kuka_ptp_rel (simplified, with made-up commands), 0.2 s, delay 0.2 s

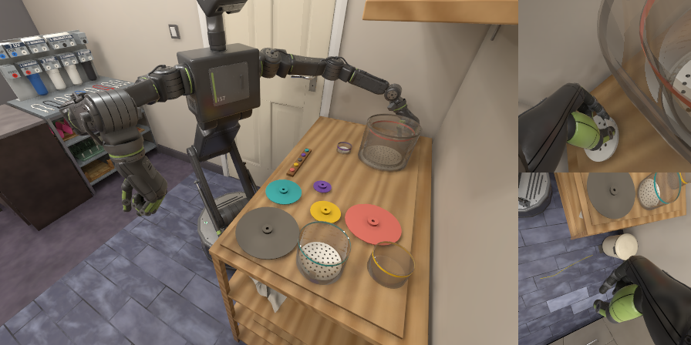R joints 93 58 -74 75 82 -102 -51, 500 -450 255, -13 -60 -79, 39 70 -59, 4, tips 16 33 124, 16 60 125, 7 44 74, -10 40 66, -22 39 59. L joints 60 73 -73 48 94 -38 -3, 486 693 43, 0 1 -100, -91 -41 0, 3, tips 15 -35 124, 16 -61 125, 7 -45 63, -10 -42 56, -22 -41 51. Torso joints 407. Base. Camera 955 -405 635, -67 41 -62, 54 84 -3

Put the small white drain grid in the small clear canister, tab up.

R: GRIP(3.5)
L: PTP_REL {A1 -2.56, A2 0.71, A3 3.01, A4 -0.88, A5 7.23, A6 -2.41, A7 -12.65}
L: GRIP(0.3)
